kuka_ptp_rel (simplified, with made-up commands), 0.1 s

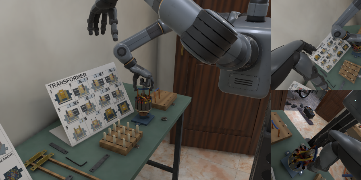R joints 95 20 -111 54 -46 99 21, 495 -5 187, -1 1 -100, -94 -34 1, 39, tips 16 9 124, 27 85 126, 6 44 65, -13 41 58. L joints 74 107 -42 119 116 -71 9, 499 289 515, 0 0 -100, -87 50 0, 96, tips 17 13 122, 29 -106 123, 6 -107 125, -18 -107 121. Torso joints 729. Base. Camera 16 1016 704, 41 -81 -42, -89 -46 0

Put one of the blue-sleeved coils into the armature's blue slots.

R: PTP_REL {A1 -0.65, A2 -0.51, A3 -0.21, A4 -0.67, A5 -0.23, A6 -0.34, A7 -0.28}
R: GRIP(24.3)
